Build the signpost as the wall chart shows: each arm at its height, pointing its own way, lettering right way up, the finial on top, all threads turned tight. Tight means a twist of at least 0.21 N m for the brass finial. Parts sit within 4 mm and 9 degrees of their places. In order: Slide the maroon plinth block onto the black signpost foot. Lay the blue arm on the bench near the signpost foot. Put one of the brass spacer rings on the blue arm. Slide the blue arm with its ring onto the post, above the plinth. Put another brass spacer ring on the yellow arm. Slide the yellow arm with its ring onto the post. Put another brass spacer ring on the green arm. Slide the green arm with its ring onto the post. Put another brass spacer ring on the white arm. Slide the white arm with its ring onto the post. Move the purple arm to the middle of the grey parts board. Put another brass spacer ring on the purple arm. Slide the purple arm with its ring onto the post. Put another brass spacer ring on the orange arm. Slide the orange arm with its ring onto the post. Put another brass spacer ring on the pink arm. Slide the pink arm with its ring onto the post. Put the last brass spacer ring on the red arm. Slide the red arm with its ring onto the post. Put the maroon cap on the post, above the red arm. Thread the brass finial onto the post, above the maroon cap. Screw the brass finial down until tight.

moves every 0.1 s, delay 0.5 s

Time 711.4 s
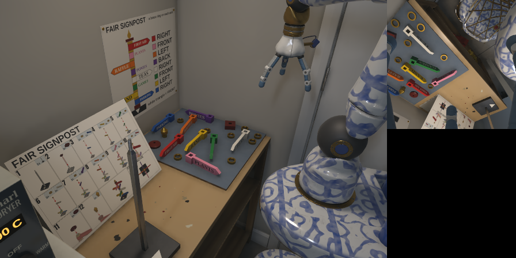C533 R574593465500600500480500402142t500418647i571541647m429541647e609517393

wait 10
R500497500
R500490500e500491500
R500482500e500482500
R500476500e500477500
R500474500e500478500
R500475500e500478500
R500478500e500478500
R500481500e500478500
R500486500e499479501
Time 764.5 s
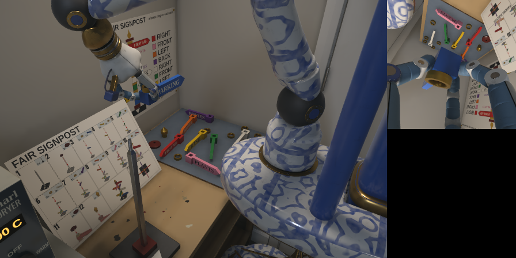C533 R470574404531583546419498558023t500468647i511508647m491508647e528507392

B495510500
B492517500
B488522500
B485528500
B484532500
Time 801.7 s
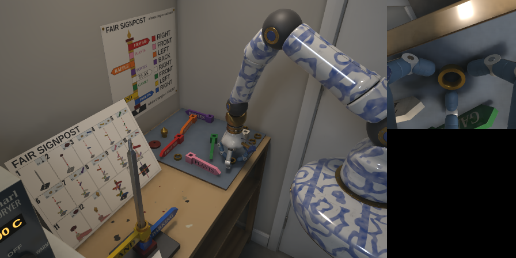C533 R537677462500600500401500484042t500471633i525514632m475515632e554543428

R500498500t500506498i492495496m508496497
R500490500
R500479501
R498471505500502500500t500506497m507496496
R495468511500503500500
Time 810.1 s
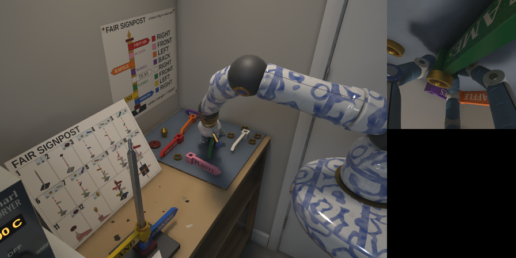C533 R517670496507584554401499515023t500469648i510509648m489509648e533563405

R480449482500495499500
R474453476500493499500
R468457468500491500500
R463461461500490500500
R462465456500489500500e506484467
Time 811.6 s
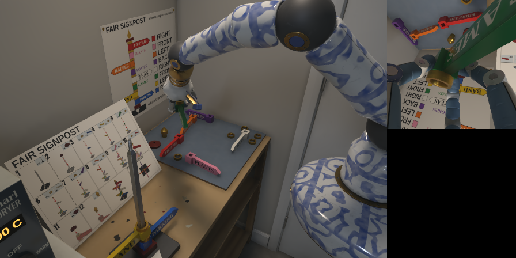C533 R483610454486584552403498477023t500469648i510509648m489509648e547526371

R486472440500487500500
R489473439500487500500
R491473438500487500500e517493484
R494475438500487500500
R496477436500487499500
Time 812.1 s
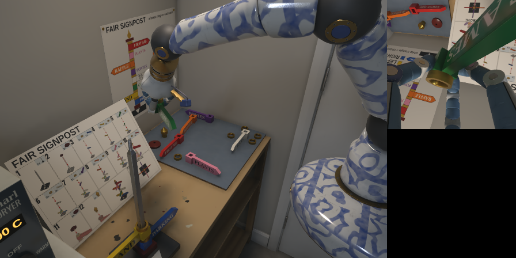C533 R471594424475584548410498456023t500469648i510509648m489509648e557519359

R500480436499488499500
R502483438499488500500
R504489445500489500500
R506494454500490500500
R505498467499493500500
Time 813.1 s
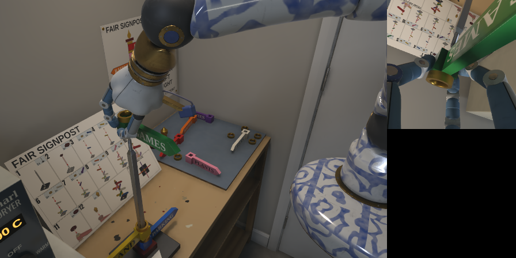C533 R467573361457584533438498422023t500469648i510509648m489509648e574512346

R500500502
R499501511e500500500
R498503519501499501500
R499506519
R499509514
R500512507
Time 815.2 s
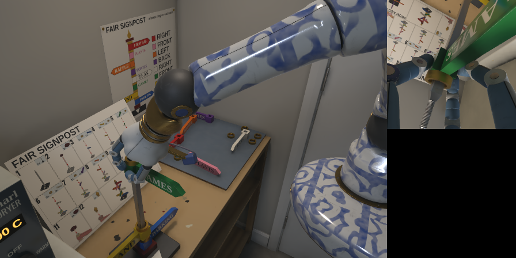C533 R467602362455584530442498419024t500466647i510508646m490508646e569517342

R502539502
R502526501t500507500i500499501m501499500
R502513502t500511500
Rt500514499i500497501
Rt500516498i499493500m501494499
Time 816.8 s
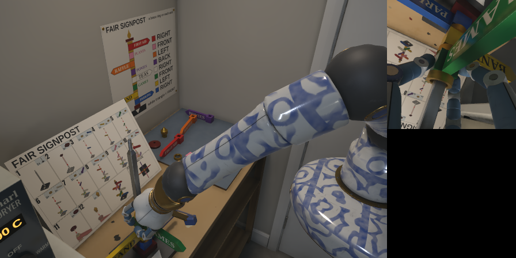C533 R467644362454584530442498419028t500467649i511511649m489511648e555537333

R526480487t500491499i514507505m484508505
R515488493t500498499i506503508m495503508
Rt500502499i500500505
R500500500t500503499m503498502
Rt500504500m502499501
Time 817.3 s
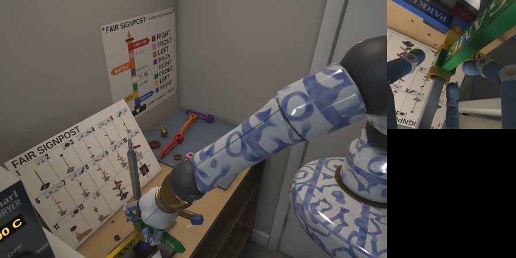C533 R472640360454584530442498418054t500449648i523514638m477514638e560533331

Rt500504500
Rt500504500i499500500
R505497500t500505500i495497494m505497494
R515490500500501499500t500509500i491495489m509495489
R525483504t500512496i496498494m504498494
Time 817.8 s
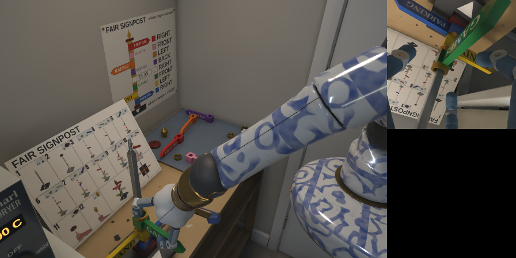C533 R479635356454584530442498419080t500442647i537521644m463522643e568528328

R530481514499502498500t500512493i497498494m503498494
R528484525498503497500t500511490i498499497m502499497
R519491536498503496500t500509492i500500499m501500500
R509499547497504495500t500509498i493496497m507496497
R502506559496505494500t500497502i500500499m500500499
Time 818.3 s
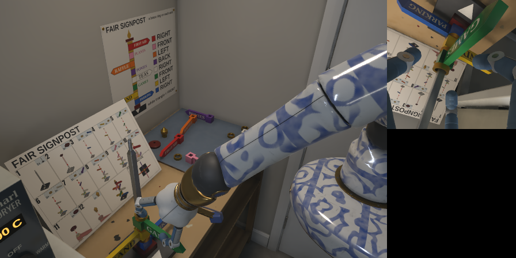C533 R483632356455584530442498419061t500452647i529517636m471517636e573524329

R498510567495506494500t500499499
R497512570495506494500t500500496
R499514571495506494500e472504554
R501515571495506495500t500502497
R505515571495506495500
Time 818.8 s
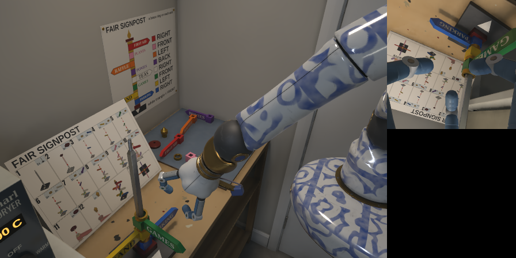C533 R494627371461587529438498422047t500468636i527516633m473516634e574515340

R508515571495506495500
R512515570495505496500
R515515570495505496500
R519516569495505496500
R523516567495506496500
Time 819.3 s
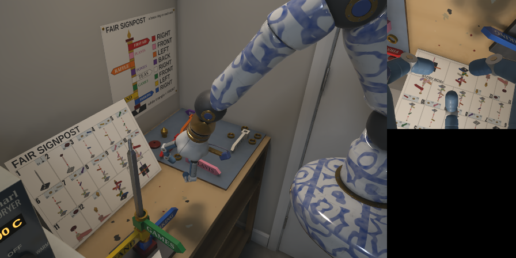C533 R493634406474593525430499429048t500468634i528516632m473516632e559516368

R526516565495506496500e502520548
R530515564495505496500e504522546
R533516563495505496500e508523545
R536515561495505497500e511524544
R540515558495505497500
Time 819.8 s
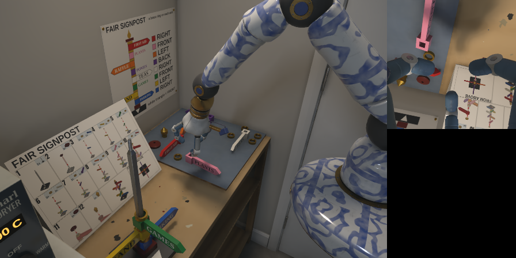C533 R500644446485597518423500436048t500469633i528516632m472516632e554525403

R543515556495505497500
R545515552495505497500
R544513547496505497500
R539511538497504497500
R529508527498503498500
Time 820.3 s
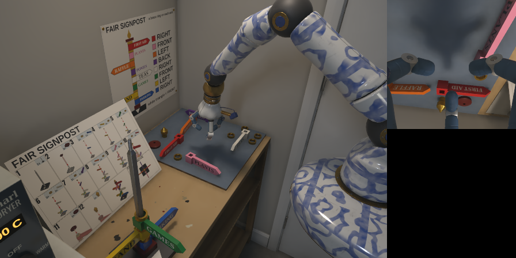C533 R515651476493599510418500443048t500469633i528516632m472516632e556535422

R517505515
R507502506
R502500502500500500500
hold
hold
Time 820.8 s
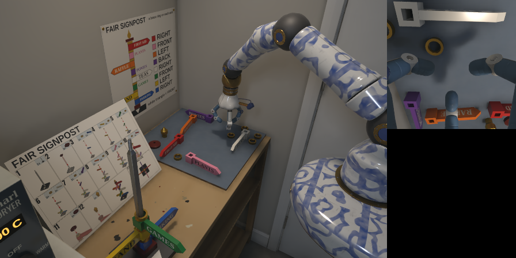C533 R537658502500600501413500451048t500469633i528516632m472516632e566549441

R499510499
R499522499
R499533500
R500536501
R500531500
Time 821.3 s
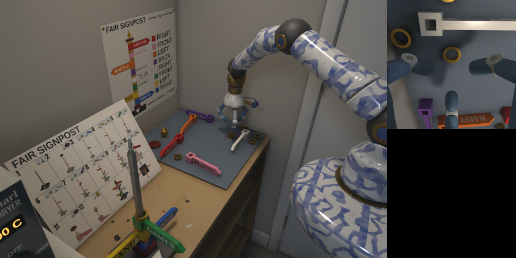C533 R541660506500600500412500452048t500469633i528516632m472516632e568552444

R500521500
R500510500
hold
hold
Rt500501500i498499500m502498500
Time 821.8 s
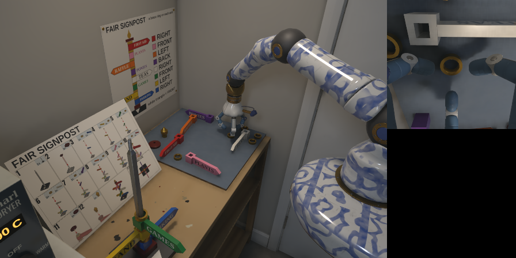C533 R541673506501600499412500452048t500469633i528516632m472516632e567562448

Rt500507500i493496500m507496500
Rt500510500i490494500m510494500
Rt500506500i490494500m510494500
Rt500504500i496498500m504498500
Rt500498500i499500500m500500499
R500501500t500501499i497498498m503499498
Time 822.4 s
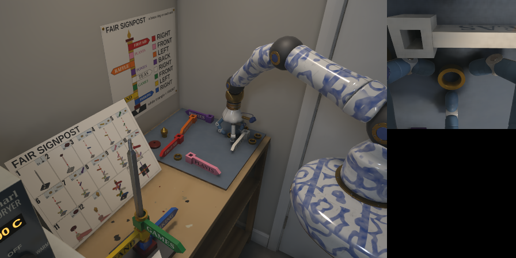C533 R541677506500600500412500452047t500469632i528516632m473516632e567564448

Rt500504497i493496496m507496496
R500498500t500506497i491495495m509495495
R500488500
R501476499500501500500e498482494
R502467498500507500500
R504465497500514500500
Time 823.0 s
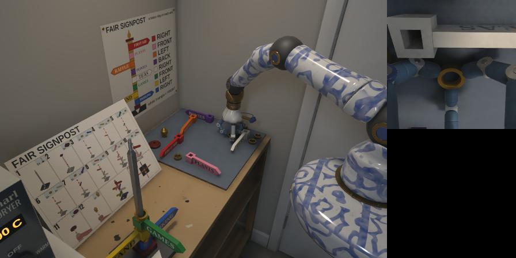C533 R541677506500600500412500452030t500476632i519511632m481511632e567564448

R507473495500522500500
R510484493500530500500
R512491491499538500500
R513493490499544500500
R514494490499546500500
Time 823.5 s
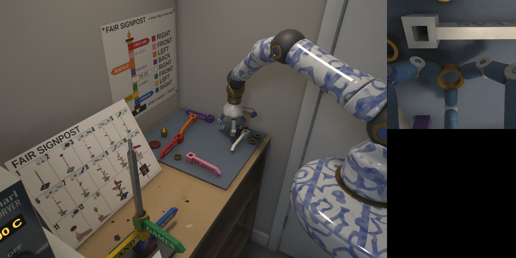C533 R541669506500600500410500455027t500477632i518510632m482510632e567557446

R513494490500546500500
R513494491500546500500e490493488
R513495491499547500500
R511496492499547500500
R511496494500546499500
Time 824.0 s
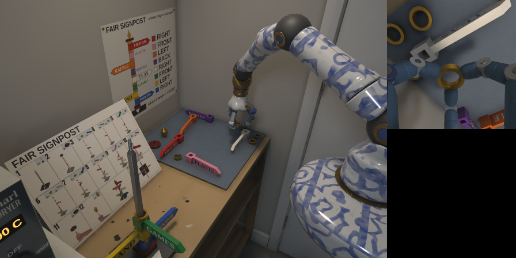C533 R547660502500600500401500512027t500477632i518510632m482510632e566547441

R510497496500546499500
R508499498499546500500
R507501502500546500500
R506502506500546500500
R503505511500543500500e490518502
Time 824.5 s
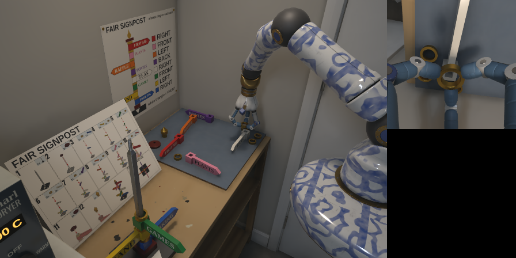C533 R553658497500600500444500583027t500477632i518510632m482510632e562543435

R500507516500538500500
R497508518500529500500
R496507517500519500500
R498504510501510500500
hold
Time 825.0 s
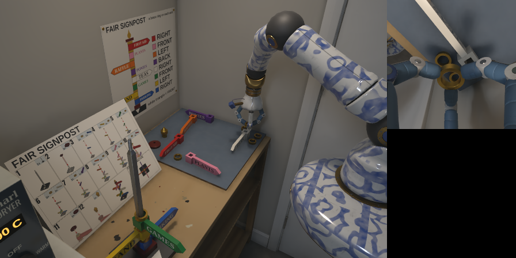C533 R558657497500600500525500597027t500477632i518510632m482510632e558546433

R500500500
hold
R500502500
R501510501
R501519502
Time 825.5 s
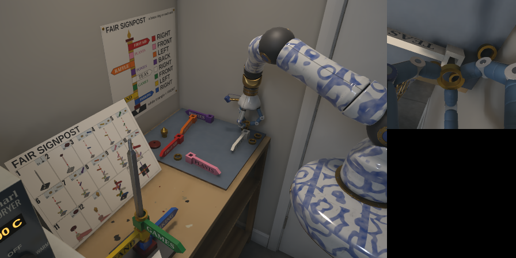C533 R557661505500600500566500575027t500477632i518510632m482510632e555555436

R501521502
R501518501
R500510500
R500504499
hold
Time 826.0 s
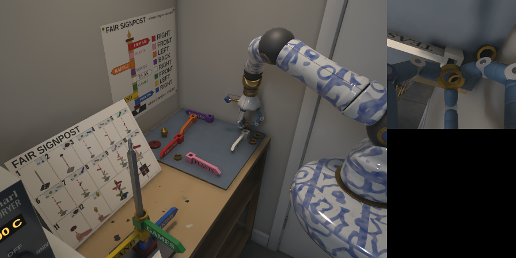C533 R557662505500600500566500575027t500477632i518510632m482510632e556557437

hold
Rt500504498i494497497m506498497
R500501500t500501499i498499499m502499499
Rt500499500i501500500m499500500
R500498500t500498500i501501500m499500500
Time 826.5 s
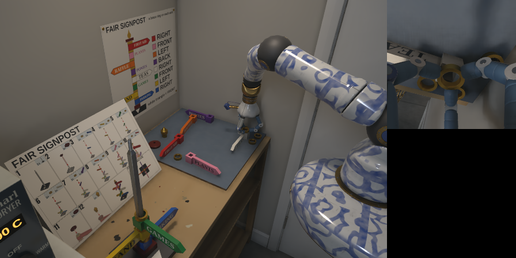C533 R557670506500600500566500575027t500477632i518510632m482510632e556561439

R500490500t500498500i502501500m499501500
R498481501502501500500t500498500i502501500m498501500
R495479502506504499500t500495500i505503500m495503500
R491484503510507497500t500494500i506504500m493504500
R488490503517511494500t500495501
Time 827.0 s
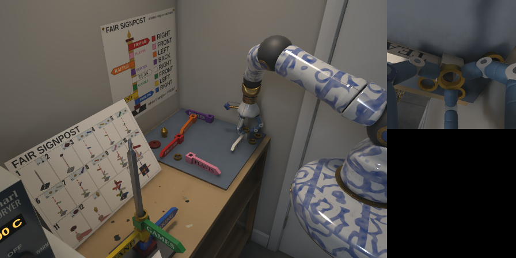C533 R557670506500600500566500575029t500476632i519510632m481510632e556561439

R488495502523514492500t500498501m497503501e462505457
R494496498527516489500e456516447
R502496494526516488500e458527445
R505496492521513489500e467530452
R505497493514509492500e478527464
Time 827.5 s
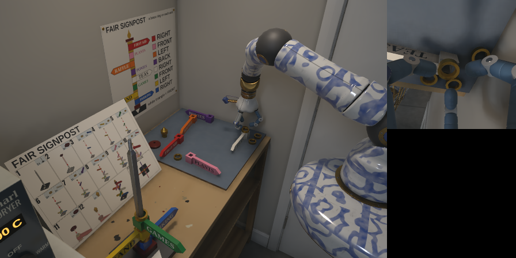C533 R554662507503599511571490570042t500470632i525514632m475513632e553556434

R503498496508504495500e488518479
Re495509491
R501500500
hold
Rt500506501i493496503m507496503
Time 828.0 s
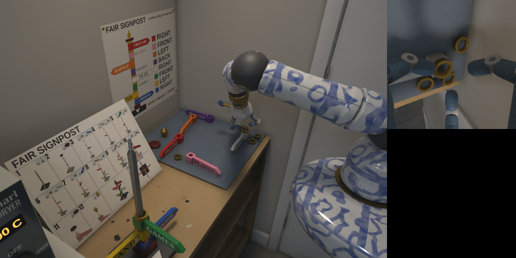C533 R554660506526585545580455539046t500469633i526515632m474516633e535563410

R500500500t500512506m497502505
Rt500512505i493496503m495503505
Rt500514503i492496503m491505505
Rt500517498i492496502m493504504
Rt500514498i492495502m494503504
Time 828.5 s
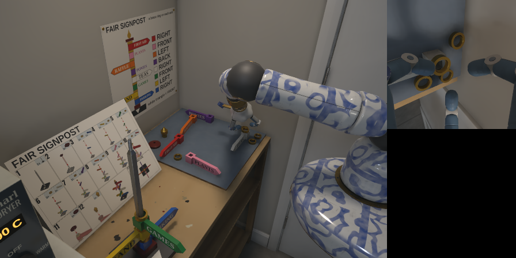C533 R555659505529582549580451535043t500470633i525515633m474515634e532568405

Rt500508499i492495502m494503504
Ri492495501m494503503
Rt500500502i492495501m494503503
Rt500499503i495497502m494503503
Rt500498504i498499503
